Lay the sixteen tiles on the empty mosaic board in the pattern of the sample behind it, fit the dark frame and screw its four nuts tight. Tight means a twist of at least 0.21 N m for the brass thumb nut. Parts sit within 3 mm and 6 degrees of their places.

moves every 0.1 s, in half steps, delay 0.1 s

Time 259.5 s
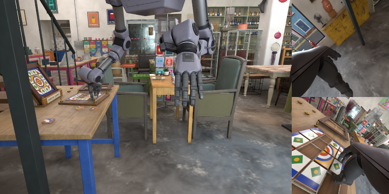C516 R407585565502599513511487599052t515513624i523580625m505580625r488542556l472540552e460496571 L525539391500600500515500599096t515512623i526395624m505394625r484394622l460398603e569500485

R478482421493474500500i500502500r500499505l501498506
R472490396490466499500r500499505l500499504
R467498382488462501500r500499505l500500503
R466504381490462499500
R468510391490464499500
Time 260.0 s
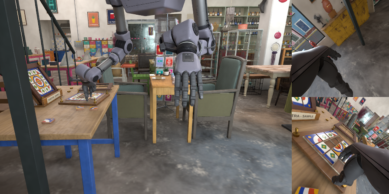C516 R400582541499600505484495599057t515511624i524582625m505583625r489540565l473538559e464503557 L525539390500600500515500599096t515512623i526395624m505394625r484394622l460398603e569500485

R475520416492472498500
R484528443494480499500
R492526469
R497518488498496501500
hold
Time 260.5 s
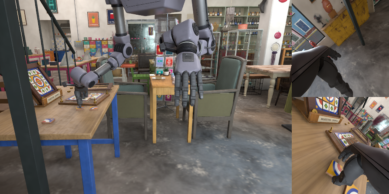C516 R396588524500600500466500594057t515511624i524582625m505583625r489540566l473538559e464507546 L525539390500600500515500599096t515512623i526395624m505394625r484394622l460398603e569500485

R501502502
R500500500
hold
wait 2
R500512500t500503500i500496500m500497500
R500520500500502500500t500507500i499493500m500493500
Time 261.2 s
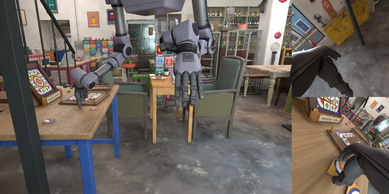C516 R395588524500600500465500594057t515511624i524582625m505583625r489540566l473538559e463507546 L525539391500600500515500599096t515512623i526395624m505394625r484394622l460398603e569500485

R500516500t500510500i499490500m500490500
R500506500t500511500i499493500m500489500
R500502500t500499500i500501500m500498500
Rt501505499i500498499m500499499
Rt501511498i500495499m500497498r500500498l500500498
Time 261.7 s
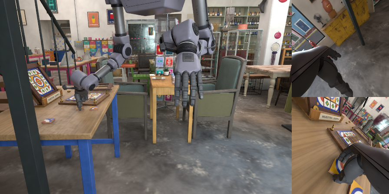C516 R395591524500600500466500594045t515516625i523576625m505576625r489540566l473538559e463508544 L525539391500600500515500599096t515512623i526395624m505394625r484394622l460398603e569500485

R498500501t501515497i499492499m500494498r500500497
R489492509499504498500l500500497
R475482524497508499500t501514498i499492499m500492499r500500497
R452464547497516499500r500500497l500500498
R436450567497522499500l500500498
R430446590494528499500t501515498m500493498r500500497l500500498
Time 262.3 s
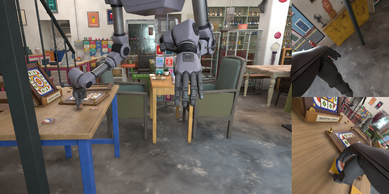C516 R389586530500600498474502597043t515517624i523575625m505575625r489540561l473538556e454505554 L525539390500600500515500599096t515512623i526395624m505394625r484394622l460398603e569500485

R440454608492534498500
R466472622493536497500r500501497l500501498
R490490622494534499500
R511510613494530499500
R517524594494524499500r500501499l500501498
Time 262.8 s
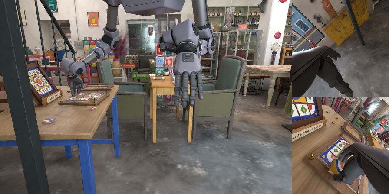C516 R379579558499600493503507600043t515517624i523575625m505575625r488541557l473539553e437487578 L525539391500600500515500599096t515512623i526395624m505394625r484394622l460398603e569500485

R516524567497516499500
R511516538498510501500
R506508516r500502499l500501499
hold
hold
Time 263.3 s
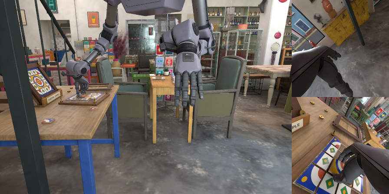C516 R382583571498599490514510599043t515517624i523575625m505575625r488543556l472540551e437483582 L525539391500600500515500599096t515512623i526395624m505394625r484394622l460398603e569500485

hold
hold
R500510500500502500500t501508499i500496499m500497499
R497518499t501500500i500499500m500499500
R499516498t500499500i500501500m500501500
hold
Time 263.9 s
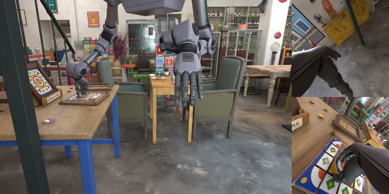C516 R382586570498599490514510598045t515516625i523576625m505576625r488543556l472540551e437486580 L525539390500600500515500599096t515512623i526395624m505394625r484394622l460398603e569500485

Rt500499500i500501500m500501500
Ri500501500m500501500
R501496497t500495500i501505500m500505500
R501486490502496499500t500493500i501506500m500506500r500498504l500499504
R496474469502484499500t500495500r500497506l501497505
